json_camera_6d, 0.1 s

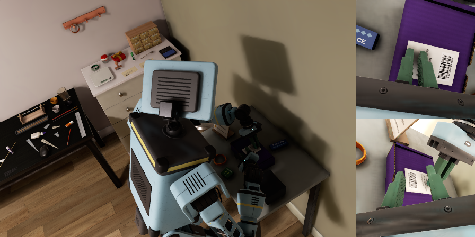R 349 176 1527, 2 -41 91, 47 -80 -37, 35. L 429 148 1599, 42 87 25, -87 46 -17, 9. Base. Camera 1392, -22 -68 -70
{"right": {"position": [0.349, 0.176, 1.527], "rotation": [-0.884, -0.434, -0.174, 0.468, -0.803, -0.370], "gripper": 0.035}, "left": {"position": [0.429, 0.148, 1.599], "rotation": [0.264, 0.153, -0.952, -0.871, 0.463, -0.167], "gripper": 0.009}, "base": [0.000, 0.000, 0.000]}

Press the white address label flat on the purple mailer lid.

{"right": {"position": [0.345, 0.194, 1.481], "rotation": [-0.883, -0.435, -0.176, 0.469, -0.803, -0.367], "gripper": 0.051}, "left": {"position": [0.427, 0.147, 1.597], "rotation": [0.265, 0.154, -0.952, -0.871, 0.461, -0.169], "gripper": 0.010}, "base": [0.000, 0.000, 0.000]}
